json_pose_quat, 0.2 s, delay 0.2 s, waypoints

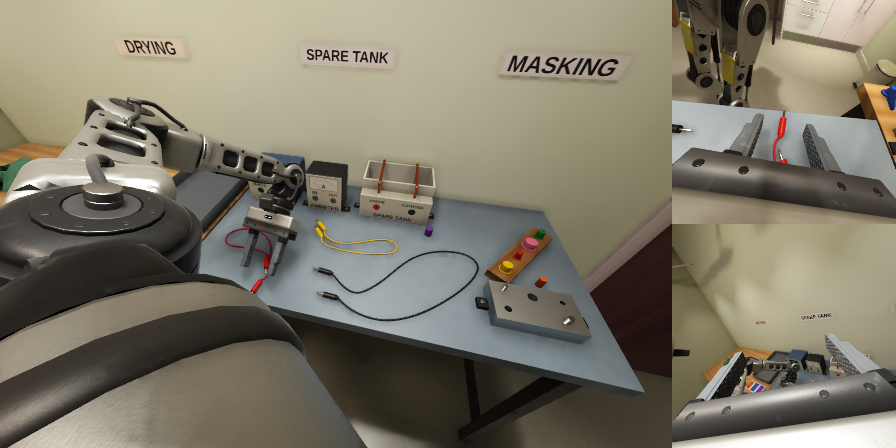R 291 100 578, 27 96 -7, 95 -27 -14, 110. L 192 445 55, -67 -37 -64, -48 88 0, 56. Base. Head 50 42. Camera 94 64 498, 48 57 -67, 77 -64 0
{"right": {"position": [0.291, 0.100, 0.578], "rotation": [0.449, -0.611, -0.401, -0.513], "gripper": 0.110}, "left": {"position": [0.192, 0.445, 0.055], "rotation": [0.411, 0.226, -0.877, 0.106], "gripper": 0.056}, "base": [0.000, 0.000, 0.000], "head": [0.874, 0.734]}

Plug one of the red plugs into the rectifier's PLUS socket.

{"left": {"position": [0.182, 0.440, 0.040], "gripper": 0.023}, "head": [0.873, 0.734]}
